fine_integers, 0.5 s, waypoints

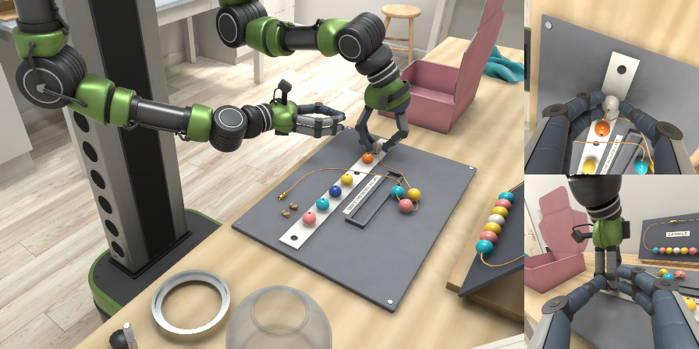R 468 127 85, 87 49 0, 49 -87 0, 14, tips 0 -16 145, 12 15 146, -12 15 146. L 551 173 30, 0 0 -100, 98 21 0, 16, tips 0 17 145, 12 -17 146, -12 -16 147. Base. Camera 824 -615 523, -49 65 -59, 80 60 0
46814,12683,8489,-19305,-5114,-19305,1445,0,-1642,14543,1152,1501,14626,-1151,1527,14638,55098,17317,2986,-19756,-24405,72,1645,0,1738,14526,1152,-1667,14615,-1151,-1567,14719,0,0,0

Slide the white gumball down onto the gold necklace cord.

46782,11940,8538,-19306,-5115,-19305,1450,0,-1601,14584,1151,1563,14615,-1152,1563,14634,56341,15102,12376,-19768,-24407,64,154,0,1359,14398,1151,-1445,14542,-1152,-1165,14567,-5,-5,-1
